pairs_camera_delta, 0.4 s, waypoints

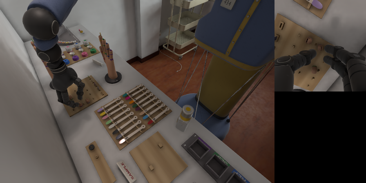R -296 39 690, 5 69 73, -43 67 -60, 18, tips 0 -21 176, 15 20 178, -15 19 178. Base. Camera 1365, -5 -66 -75

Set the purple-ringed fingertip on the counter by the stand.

position x=+1 y=+16 z=+18 thumb thumb_x=+0 thumb_y=+0 thumb_z=+0 index index_x=+0 index_y=+0 index_z=+0 middle middle_x=+0 middle_y=-1 middle_z=+0 | base forward=+0 left=+0 turn_left=+0.0
